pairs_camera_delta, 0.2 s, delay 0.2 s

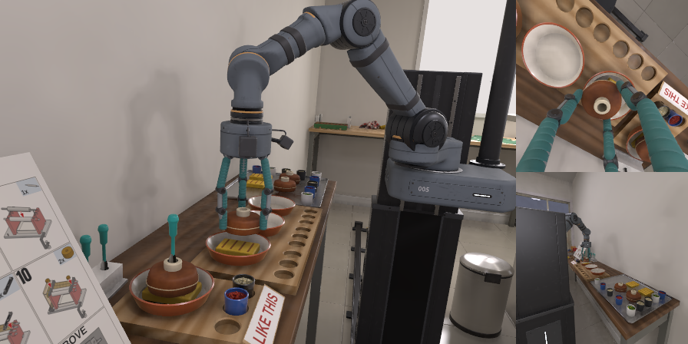R -31 97 793, -5 97 23, 91 14 -40, 76. Base. Camera 359, 5 -97 -22

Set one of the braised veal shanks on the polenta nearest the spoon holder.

position x=-6 y=+9 z=-18 rotation rx=-0.5 ry=-0.2 rz=+0.3 grip=-2
